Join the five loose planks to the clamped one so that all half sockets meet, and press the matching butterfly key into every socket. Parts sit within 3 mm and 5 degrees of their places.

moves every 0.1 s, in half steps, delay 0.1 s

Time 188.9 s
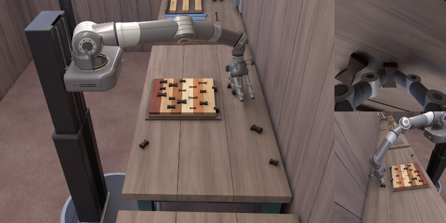C536 R581752649503600492530492405007t500483676i530618663m500514678r470617664e508640599

R452434507502508501500i500492506r500492505
R426444511500514500500i500492505r500492505
R404466515499518502500r500492505
R392486517499520502500i500497502r500492505
R389496515499520502500i500495503r500492504
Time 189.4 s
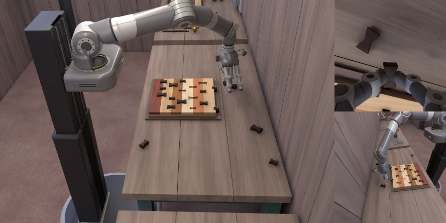C536 R563739651502600492519492402007t500484676i530606671m500514678r470605671e506617592

R387500514501520503500
R388500517501520503500i500497501
R394504516501520503500i500499500r500496502
R402510517499518502500i500498501
R425516512499514502500i500496502
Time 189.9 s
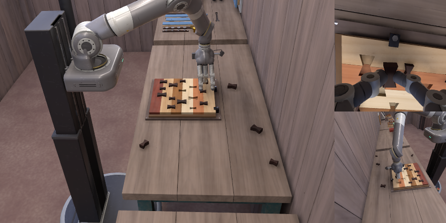C536 R533740656501600493500493400007t500484676i530602673m500514678r470597675e501603596

R451522508499510502500
R474520502
R490510501i500497501
R497502501502500501500
R499500502
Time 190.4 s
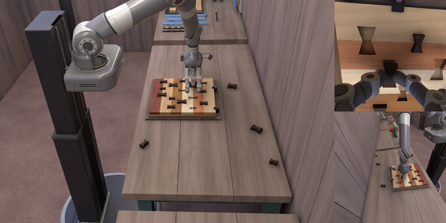C536 R524744658500600492493492401007t500484676i530597676m500514678r470595676e500603599

Ri500498501
R502502501
R500508500
R500510500
R500510500
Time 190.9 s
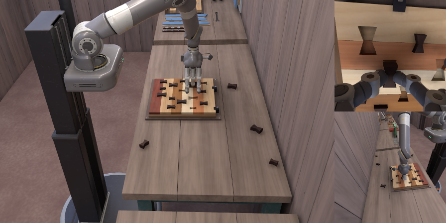C536 R523745658499600492493492401007t500484676i530595677m500514678r470595676e501604600

R500508500
R500510500
R501508498
hold
hold
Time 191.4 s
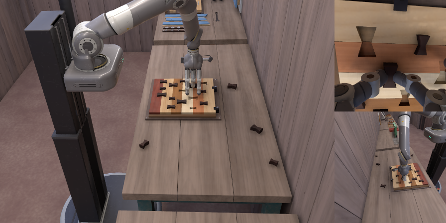C536 R524747658499600493493492401007t500484676i530594677m500514678r470595676e501605600

Rt500506498m500491497
Rt500502499m500497499
Rt500499500m500501500
Rt500497500m500502500
Rt500496500m500503499
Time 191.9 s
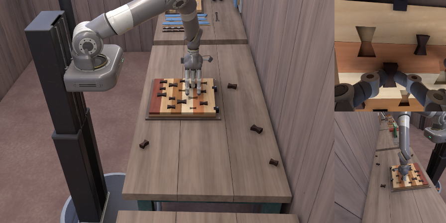C536 R524747658499600493493493400010t500483676i530594677m500517679r470595676e501605600

Rt500495500i500502499m500504499r500502499
Rt500493500i500516491m500505499r500515492
R499500502t500492500i500517491m500504500r500519489
Rt500493501i500517490r500518489
Rt500494501i500516489r500515489
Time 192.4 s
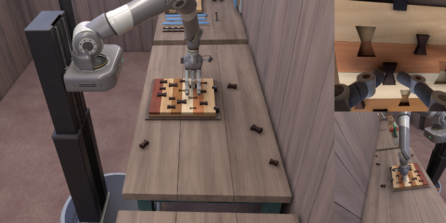C536 R524747658499600493493492401022t500476675i530611668m500521678r470612667e501605600

R500498500i500513490r500512491
R499490497i500510492r500509493
R499482494t500500501
R499478487t500503500
R499480480
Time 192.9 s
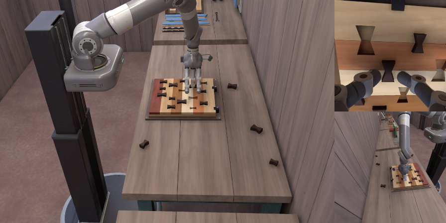C536 R523744656499600492493492401025t500473676i530624658m500522678r470624657e500603598

R499490473
R500500474
R501508484
R499512494
R500510500
